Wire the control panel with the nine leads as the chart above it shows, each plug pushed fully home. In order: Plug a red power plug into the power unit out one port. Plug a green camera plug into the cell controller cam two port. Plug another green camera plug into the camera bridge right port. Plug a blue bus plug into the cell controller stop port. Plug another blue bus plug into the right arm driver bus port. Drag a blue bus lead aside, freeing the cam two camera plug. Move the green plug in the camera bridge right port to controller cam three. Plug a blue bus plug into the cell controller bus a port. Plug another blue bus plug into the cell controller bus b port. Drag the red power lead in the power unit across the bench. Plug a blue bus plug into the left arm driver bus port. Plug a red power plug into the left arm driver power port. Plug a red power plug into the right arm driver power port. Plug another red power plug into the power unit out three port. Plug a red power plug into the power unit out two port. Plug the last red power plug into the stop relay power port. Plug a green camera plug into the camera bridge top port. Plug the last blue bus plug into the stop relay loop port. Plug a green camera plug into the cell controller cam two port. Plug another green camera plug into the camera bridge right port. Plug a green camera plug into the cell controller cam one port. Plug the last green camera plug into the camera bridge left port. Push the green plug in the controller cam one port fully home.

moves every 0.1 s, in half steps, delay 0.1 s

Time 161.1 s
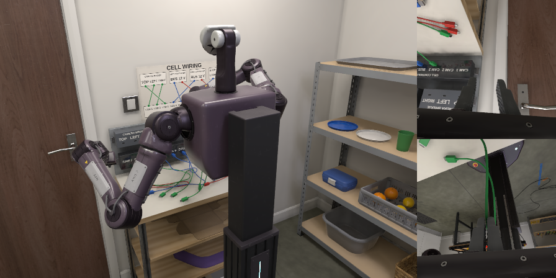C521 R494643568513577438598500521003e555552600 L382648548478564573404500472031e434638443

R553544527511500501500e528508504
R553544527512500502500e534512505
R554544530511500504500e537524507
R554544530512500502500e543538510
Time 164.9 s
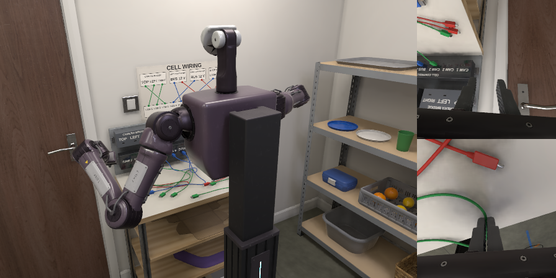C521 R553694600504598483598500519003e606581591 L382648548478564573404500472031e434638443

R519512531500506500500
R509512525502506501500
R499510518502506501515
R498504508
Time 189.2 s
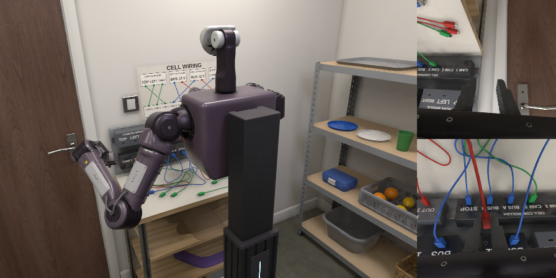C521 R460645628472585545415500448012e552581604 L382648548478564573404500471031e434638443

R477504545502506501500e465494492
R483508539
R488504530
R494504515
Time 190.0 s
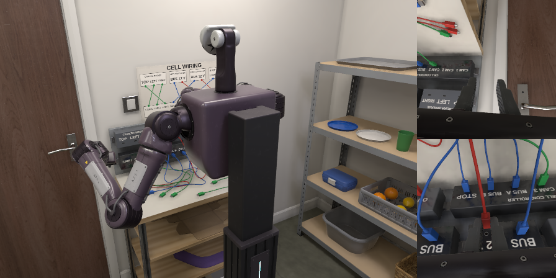C521 R454646639474584547413500452012e546581602 L382648548478564573404500472031e434638443

R504498500
R505498498
R505498498
hold
hold
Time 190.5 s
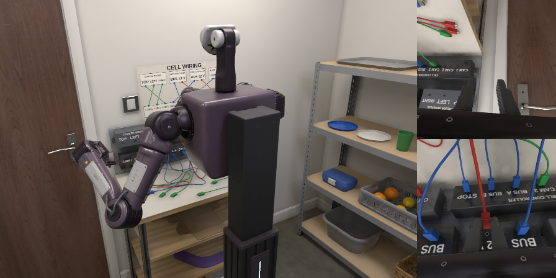C521 R454646639474584547412500452012e547581603 L382648548478564573404500472031e434637443

hold
R499498511498502499500
R494498519
R492498523498500499500
R493500521498500499500
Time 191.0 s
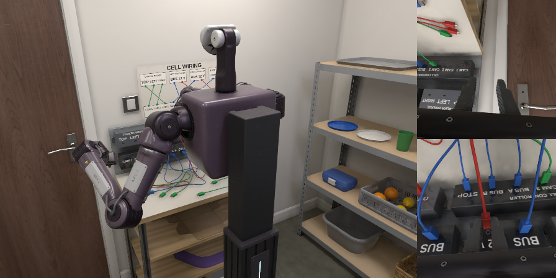C521 R453646642475585546412500452012e544580602 L382648548478564573404500472031e434637443

R496498516
R497498510
R498498508
R497498510
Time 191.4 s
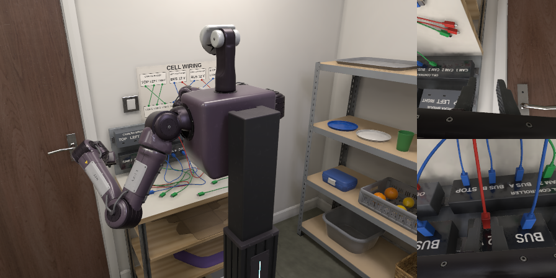C521 R452646645476586546412500452012e542580601 L382648548478564573404500472031e434637443

R494500515
R493500517
R492500518
R493500521
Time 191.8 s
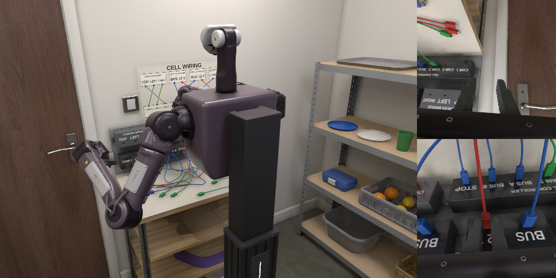C521 R451646647476586545412501452012e539580600 L382648548478564574404500472031e434637443

R494500519
hold
hold
R500500504
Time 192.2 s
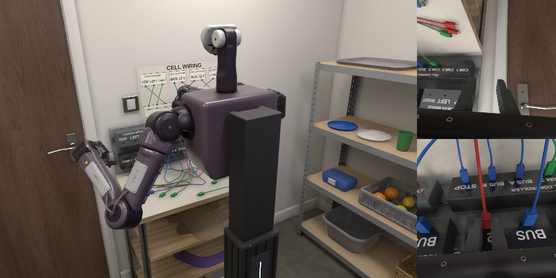C521 R450646647476586545412501452012e539580600 L382648548478564574404500472031e434637443

R504500497
R505498496
R505498496
hold
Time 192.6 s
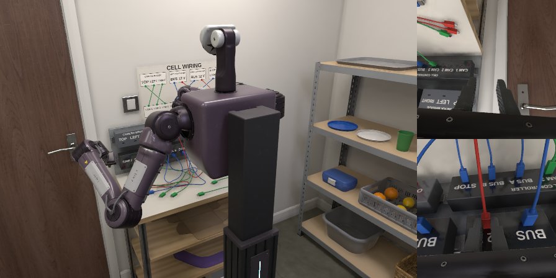C521 R450646647476585546412500453012e540580601 L381648549478564573404500472031e434637443

hold
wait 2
R505498496498500499514
hold
hold
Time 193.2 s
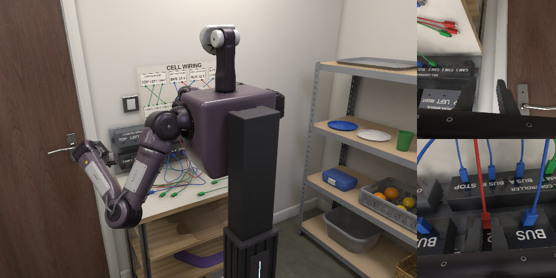C521 R450646647476586546412500453012e540580601 L382648549478564573404500472031e434637443

hold
hold
hold
R507494492
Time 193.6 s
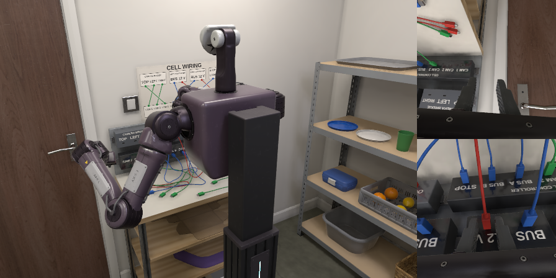C521 R451646647476586545412500453026e540580601 L382648548478564573404500472031e434638443

R513484480
R523476463e521490507
R533476445e529488509
R537482434
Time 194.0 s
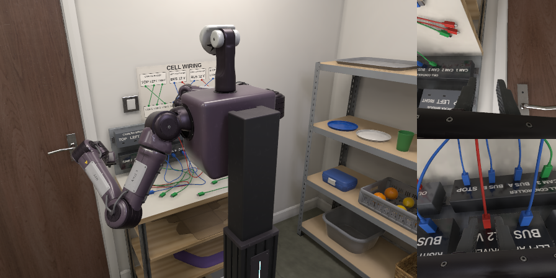C521 R454643641476586545412500452026e546579602 L382648548478564573404500471031e434638443

R543488428e532490509
R551496432502498501500e541478509
R561498447503498502500e554476505
R577502469505496503500e573480504 Le499498502
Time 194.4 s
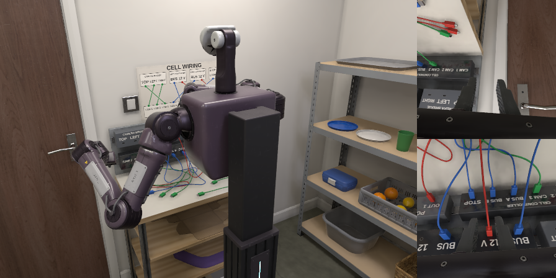C521 R464641627475585546413500452026e556575604 L382648548479564573404500472031e434637443

R590508490507494504500e594490500
R599510507506492506500
R602506518508492507500
R606508520510492506500
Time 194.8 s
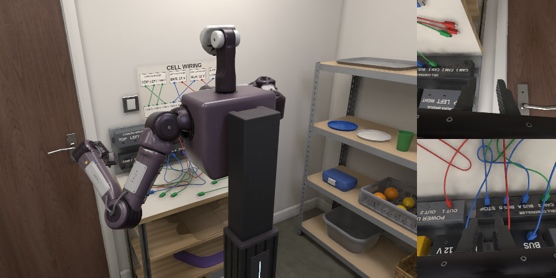C521 R483642626469581549415500448026e581575602 L382648548478564573404500472031e434638443

R606508520510492506500
R606508520510492508500
R606508520510492508500
R605508522511492509500
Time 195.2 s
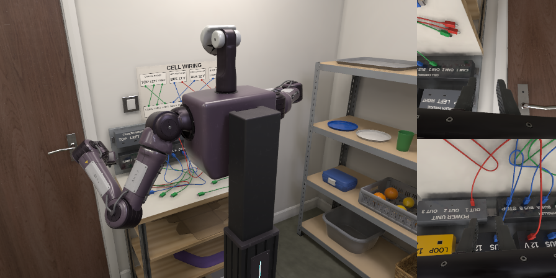C521 R506644631462576553418500443026e610578588 L382648548479564573404500472031e434638443

R603508521511492509500
R601508520510490508500
R597506519510490508500
R584506517510494508500
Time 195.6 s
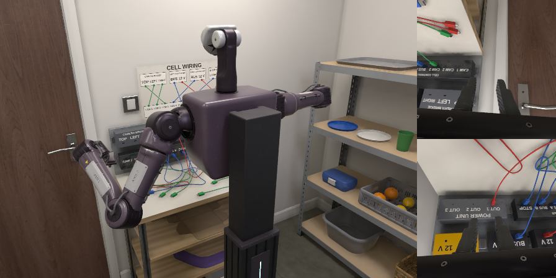C521 R528646636454569556422499437026e629577565 L382648548478564573404500472031e434638443

R567504512509496505500
R544502508505496503500
R519500503
hold
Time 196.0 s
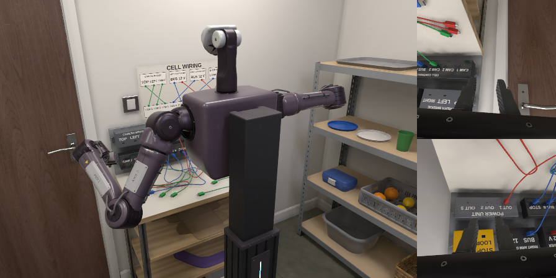C521 R541647639450564558424500435026e633575556 L382648549478564573404500472031e434638443

hold
hold
hold
hold
R497498496
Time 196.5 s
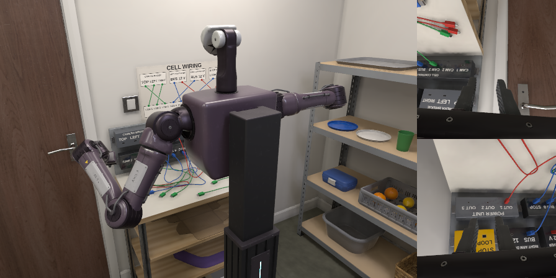C521 R541647639450565558424500435026e633575556 L382648549478564573404500472031e434638443

hold
hold
R499500497
hold
hold
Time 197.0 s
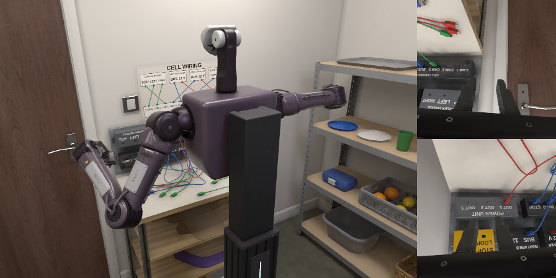C521 R540647639450565558424500435026e633575557 L382648549478564573404500472031e434638443

B500495500
B500486500
B499475500
B499466500
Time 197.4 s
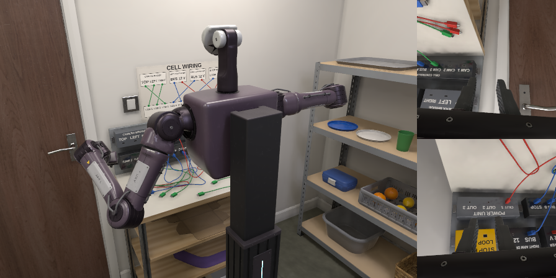C521 R544647641450565558424500435026e638575559 L386648551479564574404501471031e439638446

B499458500
R506500501 B499451500
B499446500
B499442500
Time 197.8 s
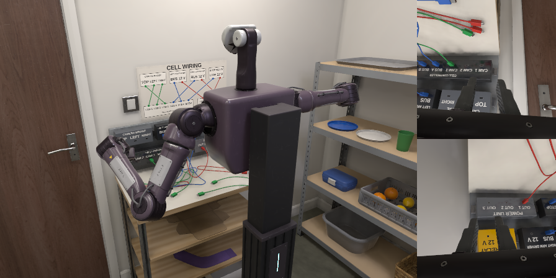C521 R563647651450565558424500435026e656575569 L405648561478564573404500472031e457638456

B499440500
B498440500
B498441500
B499444500
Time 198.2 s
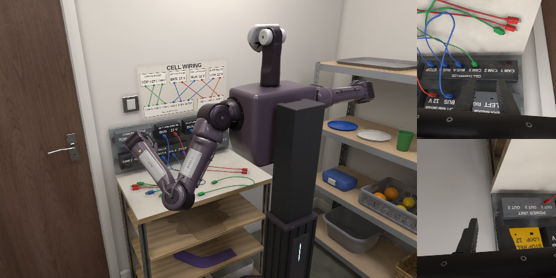C521 R587647664450565558424500435026e679575582 L429648574478564573404500472031e480638468

B499449501
B499455500
B499463500
B499472500
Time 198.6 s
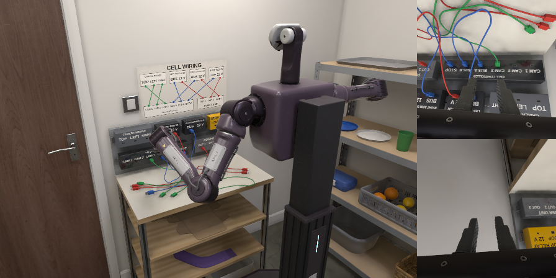C521 R605647674450565557424499434026e697575592 L447648584478564573404500471031e498638478

B499481500
B500491500
hold
hold
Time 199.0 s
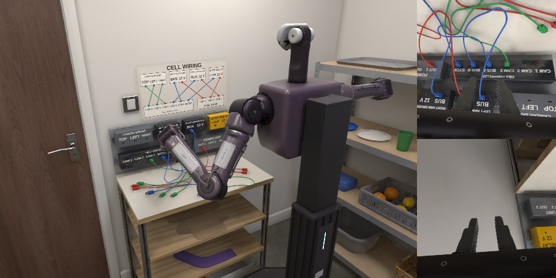C521 R609647676450565557424500434026e702575594 L451648586478564573404500471031e502638480

hold
hold
hold
hold
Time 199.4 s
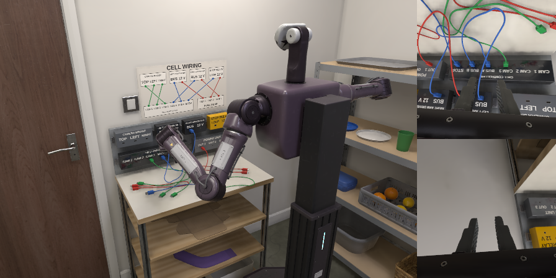C521 R609647676450565558424500435026e701575594 L450648586478564573404500471031e502638480

hold
hold
hold
L503500499500502500494
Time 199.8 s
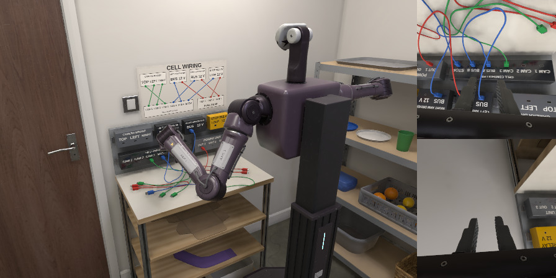C521 R609647676450565558424500435026e701575594 L450648586478564573404500471031e502638480

L514502503500508500500e486486488
L526506510498516499500e473476483
L537510516496524500500e469478494
L547514522496532500500e469484506
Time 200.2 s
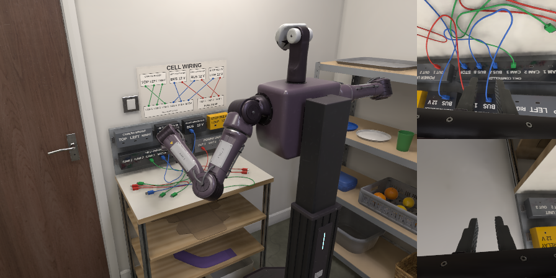C521 R609647676450565558424500434026e701575594 L456649588487566574402500482025e498634478

L555516524496536500500e461472501
L557518525496538500500e455468502
L557516525496538500500e454468513
L560516524496538500500e449464517
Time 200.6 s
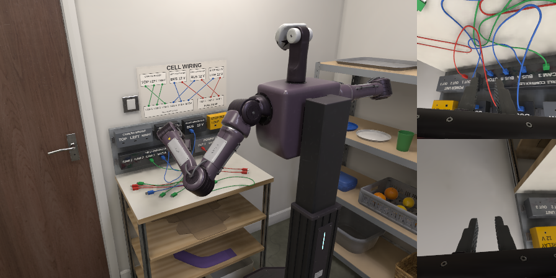C521 R609647676450565558424500435026e701575594 L468653594508569572401500510025e489628479

L558516523495538502500e453470527
L557518525495538502500
L559516526495538502500e466488550
L559516526495538502500e463480550
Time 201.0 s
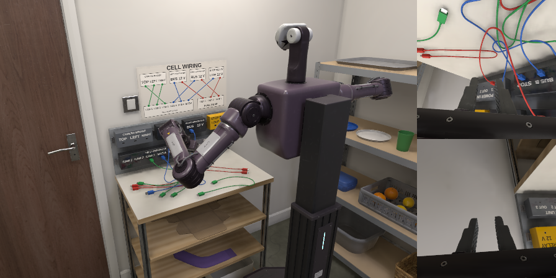C521 R609647676450565558424500435026e701575594 L481658601527572564408500539025e480623487

L557516525496538503500e465480554
L558516523496538503500e470482559
L560516524495538504500e473484565
L557516525495538504500e475482569
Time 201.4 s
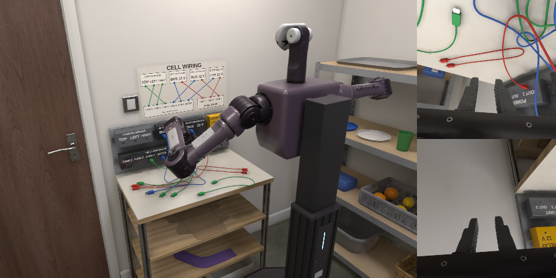C521 R609647676450565558424500435026e701575594 L493662607542575551423500563025e473619499

L557518525496538503500e481484574
L557518525498538503500e487484577
L560516524497538505500e492482580
L560516524497538505500e496480585
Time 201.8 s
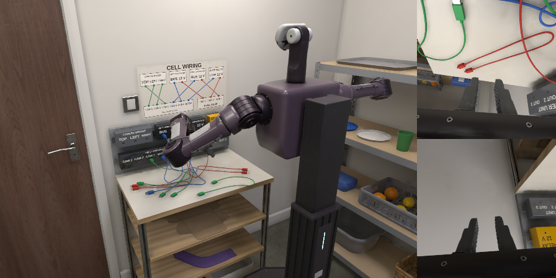C521 R609647676450565558424500435026e702575594 L506666613553577535444500583025e470615515

L557518525497536505500e501476588
L557518525497536505500e508474589
L557516525499538506500e512468589
L557516525499538506500e520466591
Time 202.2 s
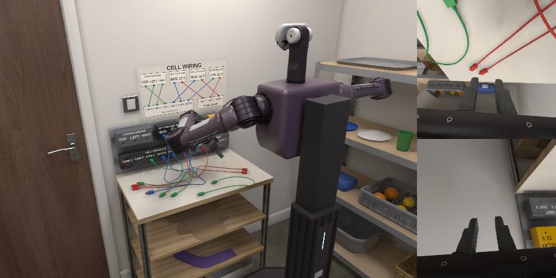C521 R609647676450565558424500435026e702575594 L519670619557580518470500596025e471609534

L557516525499538506500e528462593
L558516523499536506500e535460593
L555516524502536505500e544460593
L555518524502538505500e557458591
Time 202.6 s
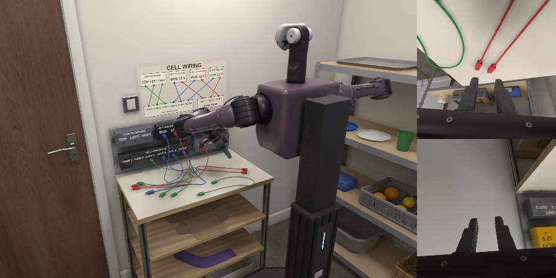C521 R609647676450565558424500435026e702575594 L531674626556583501499500600025e478601554

L552520522502536505500e566460587
L548522520502532505500e573470575
L541528513502524505500e568484559
L533534507501516503500e558498539
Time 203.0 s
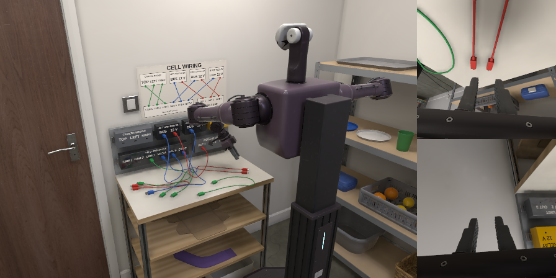C521 R609647676450565558424500435026e702575594 L542680631551585488523500597025e492594570

L521536500502508501500
L511530497
L505516496500500500500
L502504497
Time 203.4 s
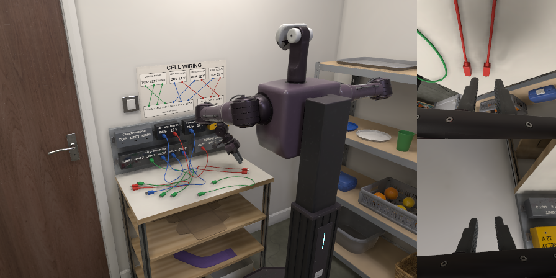C521 R609647676450565558424500434026e702575594 L545686631551585486527500596025e497597573

hold
hold
L506508494
L509518491
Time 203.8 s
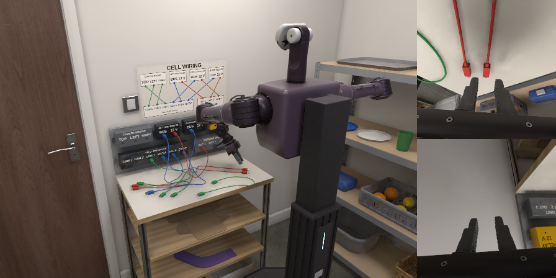C521 R609647676450565558424500435026e702575594 L546687631551585486527500596025e497597573

L515524490
L517528491499502497500
L516530493
L511526492
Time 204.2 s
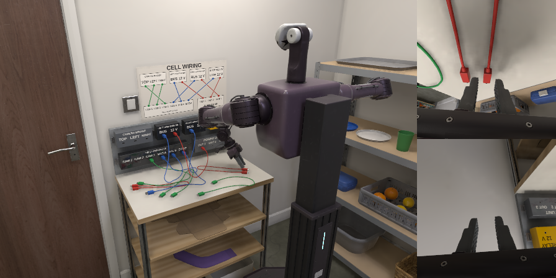C521 R609647676450565558424500435026e702575594 L549693630552584485527500596025e501601574

L508518493
L503512495
hold
hold
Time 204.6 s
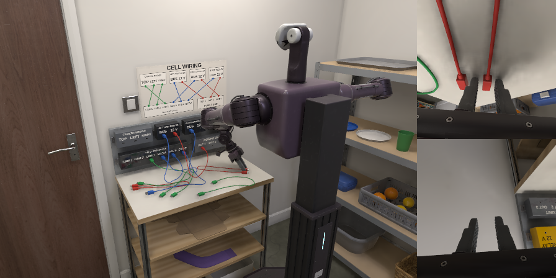C521 R609647676450565558424500435026e702575594 L550697630552584485527500596025e503602574

L499498497500500500475
hold
hold
L500498496
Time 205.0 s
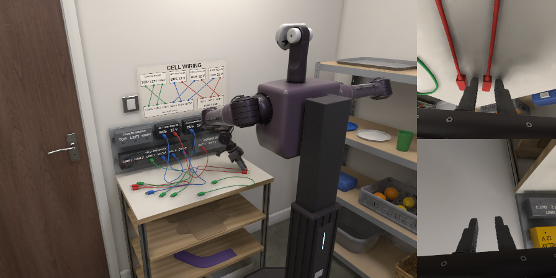C521 R609647676450565558424500434026e702575594 L550697630552584485527500596025e503602574

hold
hold
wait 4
L498498495
hold
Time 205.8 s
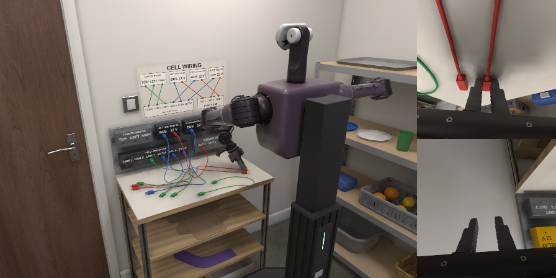C521 R609647676450565558424500434026e702575594 L550697630552584485527500596012e502602574

hold
hold
L497484496
L495466497
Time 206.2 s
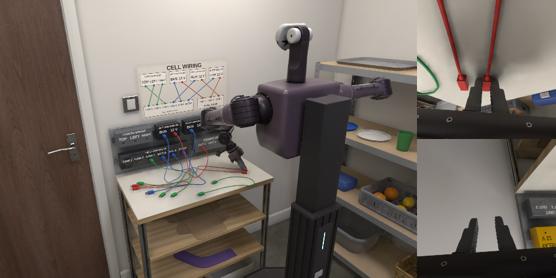C521 R609647676450565558424500435026e702575594 L550696629552584485527500596012e502602573

L486448501502496501500
L479438504501494503500
L463432509502490505500
L450430516503486511500
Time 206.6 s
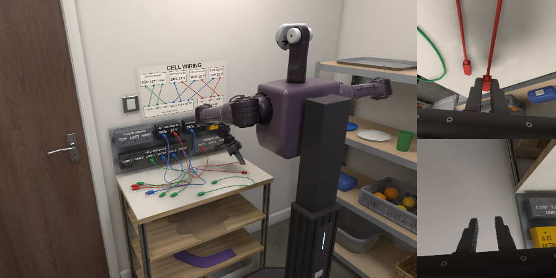C521 R609647676450565558424500434026e702575594 L545683631550586489523500597012e494596571

L434430520503480515500
L425432524502474517500
L422436525501472519500e477442492
L427440524501472519500e483438497
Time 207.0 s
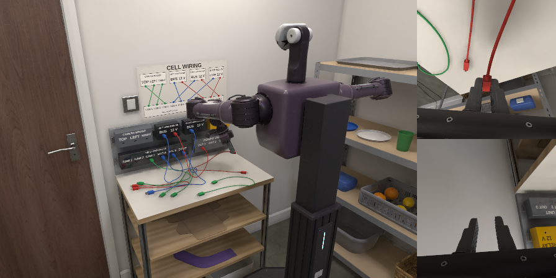C521 R609647676450565558424500434026e702575594 L529668637540592498505500600012e486586567

L438446521501470514500e485458494
L450458516500468509500e489468491
L464470512501466503500e484478487
L476480505501464498500
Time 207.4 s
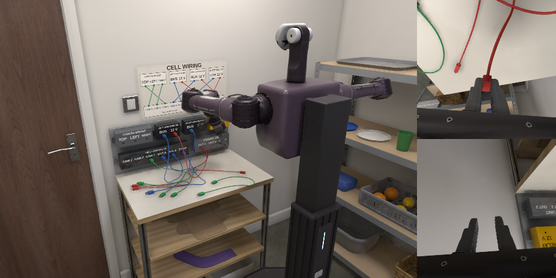C521 R609647676450565558424500435026e702575594 L518659641532594507480500598012e481578564

L483486502502464497500
L486488501502464497500
L487490502500464496500
L487490502502462497500
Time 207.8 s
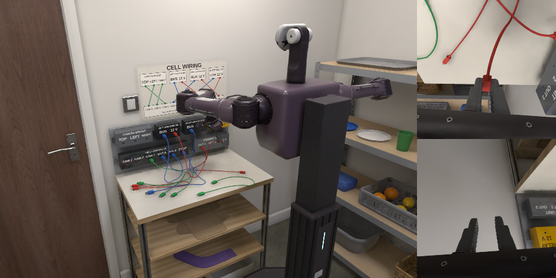C521 R609647676450565558424500434026e702575594 L515657642532593516454500589012e476580559

L487488502503462495500
L487488502503464495500
L486488501504464497500
L487488502504464497500
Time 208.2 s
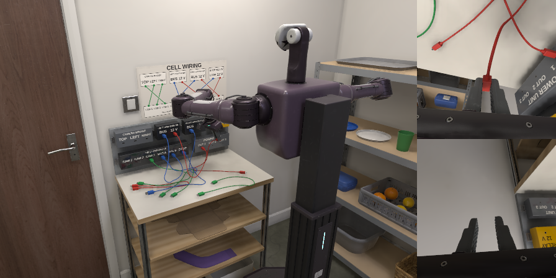C521 R609647676450565558424500435026e702575594 L512654643528592527431500572012e472582553

L487488502505462496500
L487490502504462497500
L486488501504464497500
L486488501504464497500e494502490
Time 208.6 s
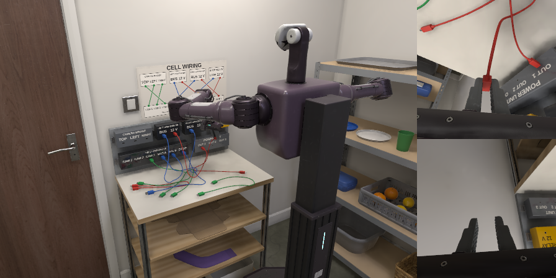C521 R609647676450565558424500435026e702575594 L509652644521591537413500549012e470584549

L487488502504462497500e494498490
L487488502505462498500
L487488502505464498500
L487488502504464500500
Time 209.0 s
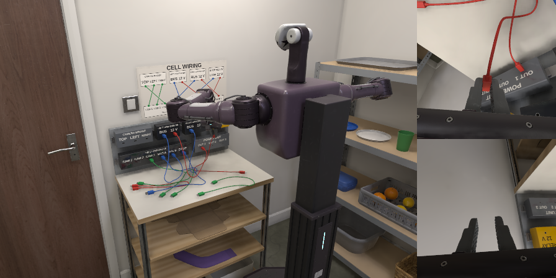C521 R609647676450565558424500434026e702575594 L506650645511589544403500523012e468585547

L486490501504464500500
L487488502504462500500
L487488502504462500500
L487488502504464500500
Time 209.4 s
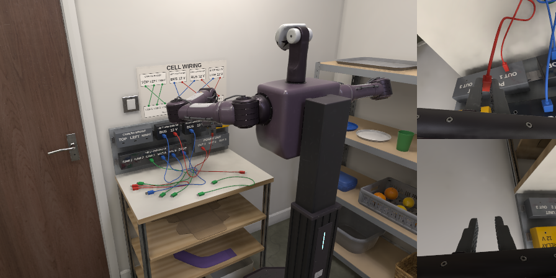C521 R609647676450565558424500435026e702575594 L503647646497588548400500494012e469585548

L486488501504464500500
L486488501504462500500
L486490504503464502500
L484490507503466502500e517490528
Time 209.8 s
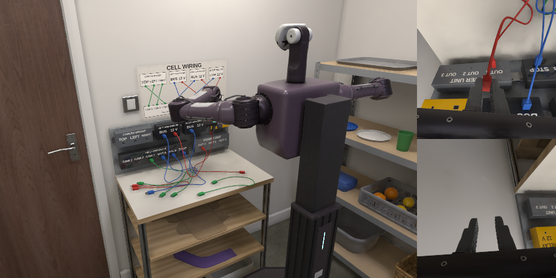C521 R609647676450565558424500435026e702575594 L500645647483586548406500467012e472585552

L481494517503474502500
L479500525503480502500
L474506534502488501500
L473508540
